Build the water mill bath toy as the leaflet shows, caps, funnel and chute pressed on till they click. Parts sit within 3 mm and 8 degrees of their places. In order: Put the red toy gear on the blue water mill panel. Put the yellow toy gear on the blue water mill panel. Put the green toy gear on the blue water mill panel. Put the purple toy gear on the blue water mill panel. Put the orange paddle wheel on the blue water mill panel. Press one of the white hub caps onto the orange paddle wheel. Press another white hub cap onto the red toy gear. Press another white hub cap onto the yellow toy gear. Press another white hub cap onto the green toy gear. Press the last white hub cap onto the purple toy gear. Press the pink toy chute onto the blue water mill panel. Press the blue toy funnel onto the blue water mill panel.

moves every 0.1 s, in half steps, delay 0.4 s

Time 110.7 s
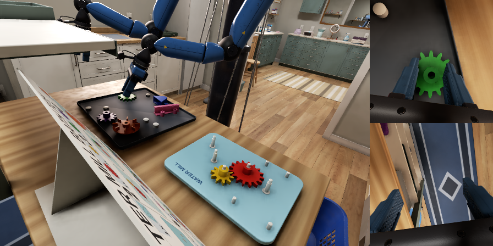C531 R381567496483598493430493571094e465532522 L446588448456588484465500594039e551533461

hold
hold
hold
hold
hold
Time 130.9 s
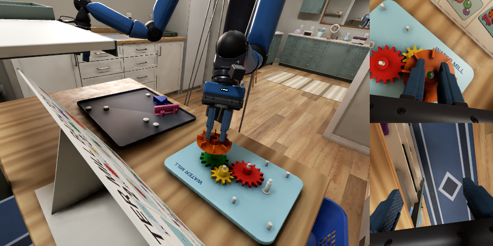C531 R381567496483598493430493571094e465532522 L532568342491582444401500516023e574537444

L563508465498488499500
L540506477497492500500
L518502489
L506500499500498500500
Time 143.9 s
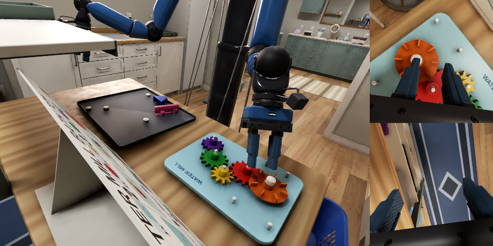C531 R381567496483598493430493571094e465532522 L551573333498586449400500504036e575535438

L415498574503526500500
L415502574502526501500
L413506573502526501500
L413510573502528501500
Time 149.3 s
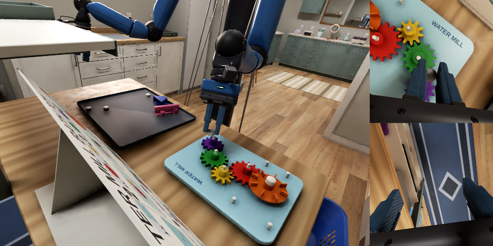C531 R381567496483598493430493571094e465532522 L529571356488587453403500524019e575538450

L535508473497490500500
L517504488
L504500498498498499500
hold
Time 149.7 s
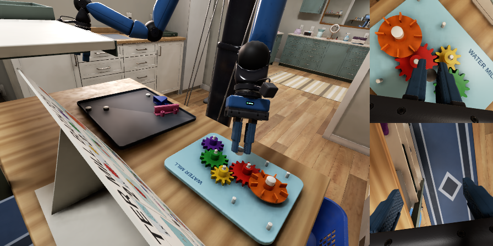C531 R381567496483598493430493571094e465532522 L546574342497586450400500506019e576537445

hold
L498508499502500501500
L498516499
L498518499
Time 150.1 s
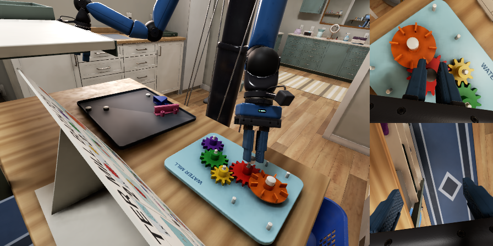C531 R381567496483598493430493571094e465532522 L550575338499586448400500501019e576537444

L500520500
L502520501
L502526501
L500528500
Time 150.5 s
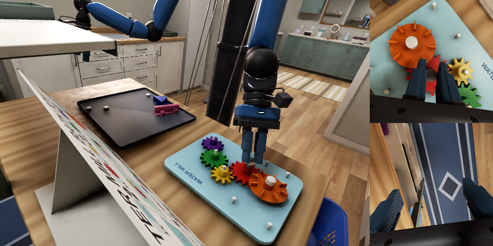C531 R381567496483598493430493571094e465532522 L550577338499586449400499501019e576537443

hold
hold
L498506499
L498498499
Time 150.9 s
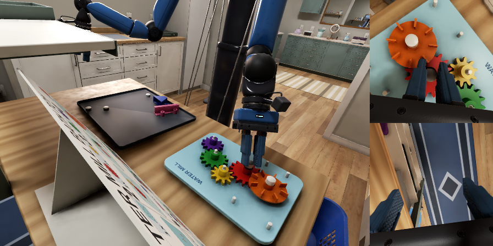C531 R381567497483598492430493571094e465532522 L550580338499585448400499501019e576537444

L498496499
hold
hold
L498496499500500500511
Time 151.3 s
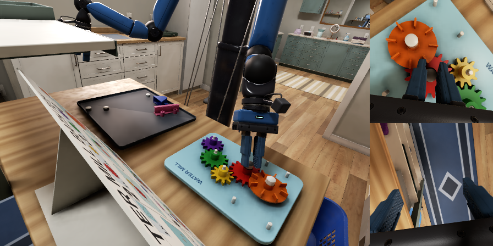C531 R381567496483598493430493571094e465532522 L550580338499586449400499501019e576537444

hold
hold
hold
L500498503
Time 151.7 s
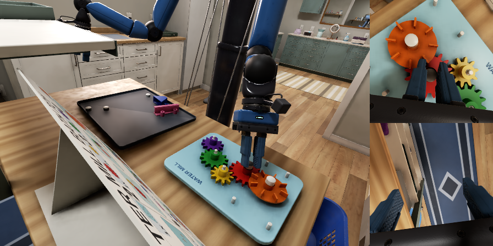C531 R381567496483598493430493571094e465532521 L550580338499586449400499501019e576537444

L496486505
L488474509500504500506
L468472523502510501500
L443480540503516500500
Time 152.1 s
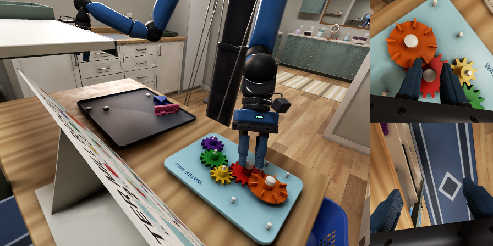C531 R381567496483598493430493571094e465532522 L550579338499586449400499501030e576537443

L425486551504520498500
L414488558504522498500
L410490560503524500500
L410494560504524501500
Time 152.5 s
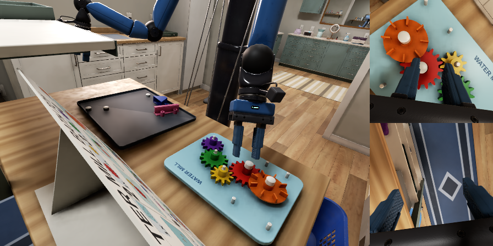C531 R381567496483598493430493571094e465532522 L545574342496586450400499506036e576537444

L411496559504524501500
L411498559503524500500
L410500560502524501500
L410502560502524501500
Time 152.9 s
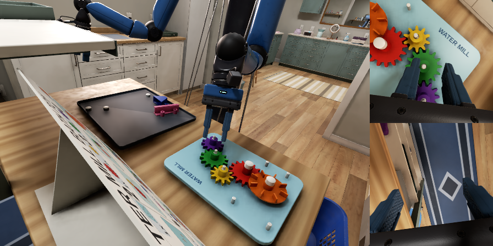C531 R381567496483598493430493571094e465532522 L523572356488588454403500526036e573537449

L410504560500526503500
L412506561500526503500
L412510561500524503500
L410510560500524503500
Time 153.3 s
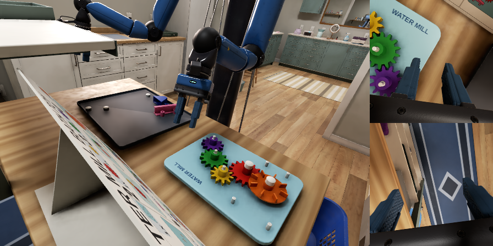C531 R381567496483598493430493571094e465532521 L506572368481588457409500540036e571537450

L411510559499524504500
L413512560499524504500
L413512560499524504500
L413512560498524503500
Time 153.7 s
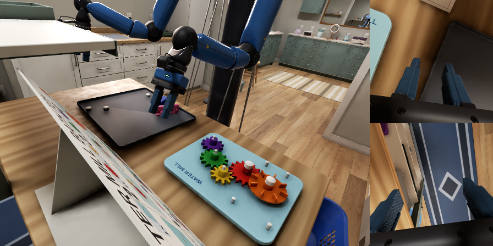C531 R381567496483598493430493571094e465532522 L487573381473588461418499557036e567537450

L410512560496524505500
L410512560496524505500
L413512560496522505500
L414512558495522506500
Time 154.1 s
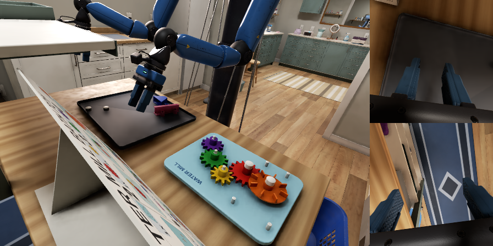C531 R381567496483598493430493571094e465532521 L467576395464587466429498571036e560535450

L415514557495522506500
L423512553495520506500
L443508540496516505500
L464504525498510503500
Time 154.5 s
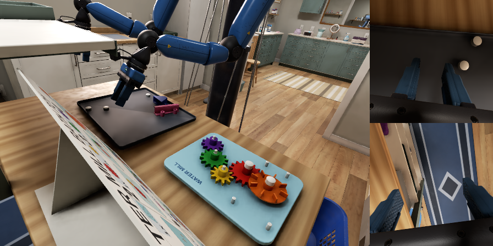C531 R381567496483598493430493571094e465532522 L447579408456585471443499582036e550532451

L482502511
hold
hold
hold
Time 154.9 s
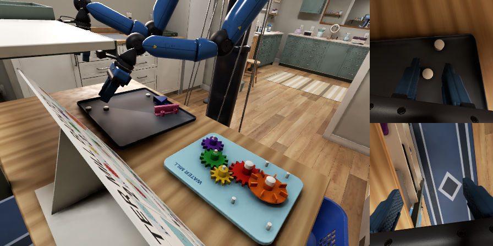C531 R381567496483598493430493571094e465532522 L432582418449582474454500589036e541528452

hold
L508500493500498500500
L514502485500494500500
L512516487500494500500
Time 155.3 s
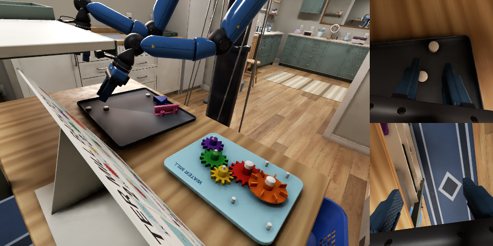C531 R381567496483598493430493571094e465532522 L431582419449582474455500589036e539527452

L506530492500496500500
L502536497
L500534500
L500520500
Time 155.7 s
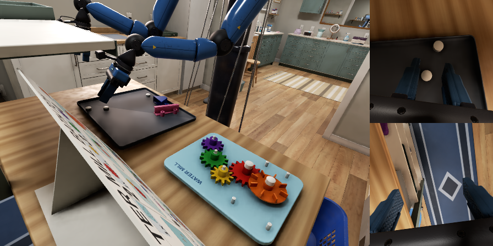C531 R381567496483598493430493571094e465532522 L433583417449582473453500588036e540528452

hold
hold
L502500501500500500464
hold
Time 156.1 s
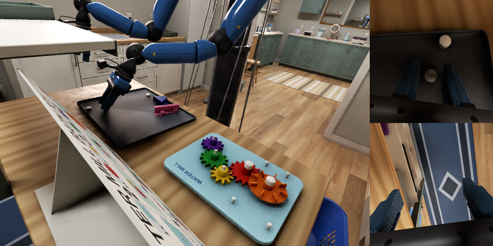C531 R381567496483598493430493571094e465532522 L433590417450582472452500588036e539527452

hold
hold
hold
hold
hold
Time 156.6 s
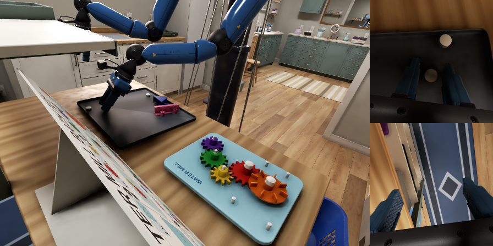C531 R381567496483598493430493571094e465532522 L433590417450582472452500588036e539527452

hold
L500482500
L501464498
L513456490501496498500
L530454477501492498500
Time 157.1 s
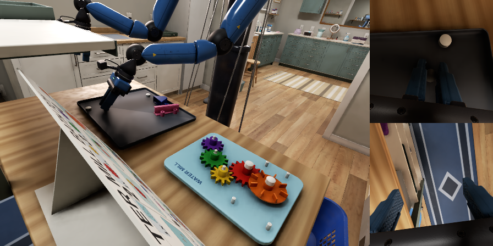C531 R381567496483598493430493571094e465532522 L433590417450582472452500588019e539527452

L554464458502486497500
L574480441502480497500
L584484431502478497500
L585484429502476497500
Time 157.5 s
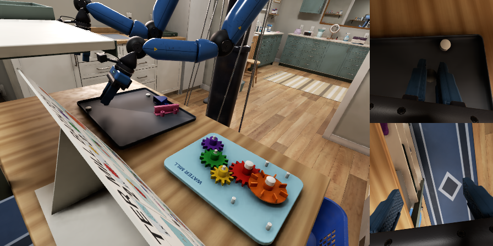C531 R381567496483598493430493571094e465532522 L435583415450582472450499587019e541528452

L585486429502476497500
L585486429501476496500
L585486429500476497500
L587486430500476497500
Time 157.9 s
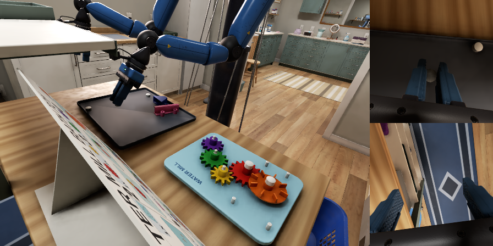C531 R381567496483598493430493571094e465532522 L454577400458584466436499577019e552533450

L588488429500476497500
L587488430500476497500
L585488429498476499500
L587490430498476499500
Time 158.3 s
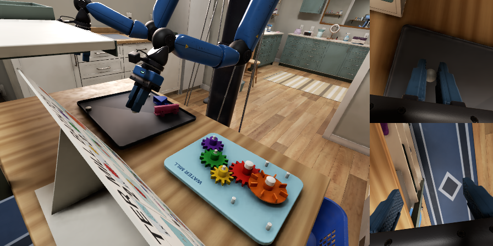C531 R381567496483598493430493571094e465532522 L470574387465585461425499566019e559535449

L587492430498476499500
L585494429497476500500
L585498429497476500500
L587500430496476499500
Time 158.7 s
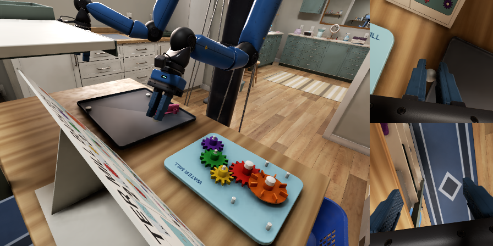C531 R381567496483598493430493571094e465532522 L492571369474585455413500550019e566536448

L587504430494476501500
L587508430496476502500
L582512434496478502500
L575514439494480501500
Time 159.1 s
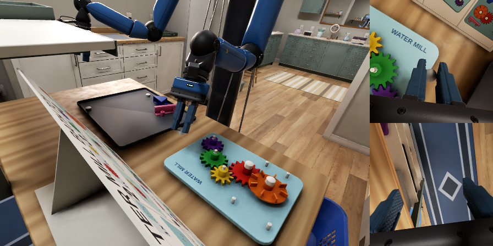C531 R381567496483598493430493571094e465532522 L511571354482584449406500533019e569536445

L557512453496484499500
L537508470497490500500
L517504488
hold
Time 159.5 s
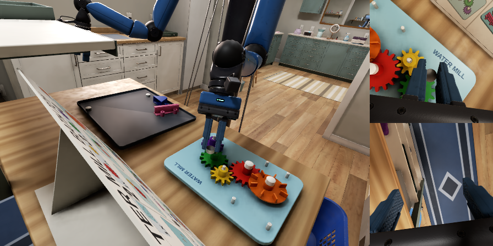C531 R381567496483598493430493571094e465532522 L527573340489583445402499519019e571536443

hold
hold
hold
L500508500
